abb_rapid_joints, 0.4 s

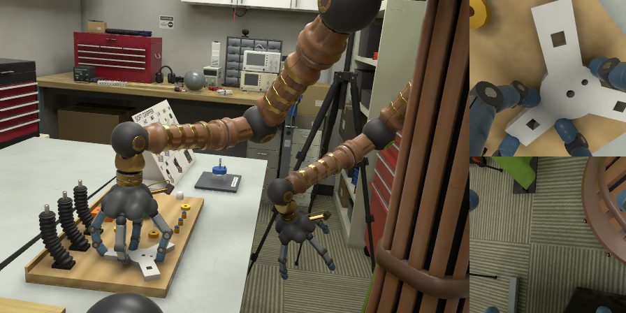R joints 4 36 -106 79 35 -103 -6, 361 17 620, 5 -52 -85, -13 84 -52, 195, tips 0 -110 179, 109 0 179, 0 109 179, -109 0 179. L joints -10 44 106 111 -42 -95 -51, 306 636 783, 0 0 -100, -57 -82 0, 120, tips 0 75 179, 24 0 177, 0 -64 178, -25 0 177. Torso joints 414. Base. Camera -601 907 1311, 82 -50 -28, -50 -86 7
T_ROB_R: MoveAbsJ [4.5,35.8,-106.0,79.2,34.6,-103.2,-6.1], vmax, fine, tool0;
T_ROB_R: g_MoveTo 195.4;
T_ROB_R: Set_thumb [0.0,-109.6,178.9];
T_ROB_R: Set_index [109.4,0.0,179.0];
T_ROB_R: Set_middle [0.0,109.4,179.0];
T_ROB_R: Set_ring [-109.4,0.0,179.0];
T_ROB_L: MoveAbsJ [-9.7,44.4,105.5,111.0,-42.3,-94.7,-50.6], vmax, fine, tool0;
T_ROB_L: g_MoveTo 119.6;
T_ROB_L: Set_thumb [0.0,75.0,178.7];
T_ROB_L: Set_index [24.5,-0.4,177.3];
T_ROB_L: Set_middle [0.0,-64.1,178.5];
T_ROB_L: Set_ring [-25.3,-0.3,177.1];
Set_torso [414.2];
Set_base [0.0,0.0,0.0];

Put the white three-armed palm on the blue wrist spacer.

T_ROB_R: MoveAbsJ [4.5,35.8,-106.0,79.2,34.5,-103.1,-6.1], vmax, fine, tool0;
T_ROB_L: MoveAbsJ [-11.1,46.4,103.9,114.7,-44.9,-97.4,-51.0], vmax, fine, tool0;
T_ROB_L: g_MoveTo 104.6;
T_ROB_L: Set_thumb [0.0,52.9,175.8];
T_ROB_L: Set_index [0.3,-0.3,162.6];
T_ROB_L: Set_middle [0.0,-33.7,170.7];
T_ROB_L: Set_ring [-1.1,-0.1,162.7];
